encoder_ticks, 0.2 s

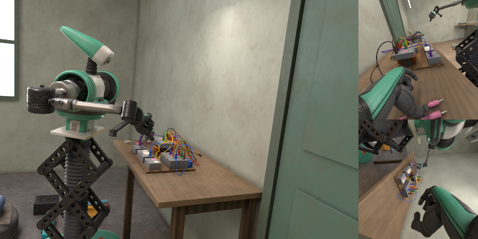R joints -37 87 39 97 -32 73 43, 437 -347 260, 61 40 -68, -46 88 11, 10, tips 17 30 106, 17 65 108, 6 43 74, -10 40 66, -21 39 60. L joints -34 61 27 76 125 -90 -78, 242 470 42, -23 -47 -85, -65 72 -23, 47, tips 15 -4 123, 15 -89 124, 6 -43 74, -10 -40 66, -22 -39 60. Torso joints 311. Base. Camera 629 -1524 545, -7 98 -16, 99 9 9
1630,3033,2492,3154,1680,2876,2536,10,17,30,106,17,65,108,6,43,74,-10,40,66,-21,39,60,1660,2737,2353,2911,3473,1026,1161,47,15,-4,123,15,-89,124,6,-43,74,-10,-40,66,-22,-39,60,311,0,0,2048

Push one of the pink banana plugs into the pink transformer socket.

1630,3033,2492,3154,1681,2876,2536,10,17,29,106,17,65,107,6,44,74,-10,41,65,-21,39,59,1664,2736,2346,2910,3471,1030,1159,47,15,-5,123,15,-89,124,7,-43,74,-10,-40,66,-22,-39,60,311,0,0,2048
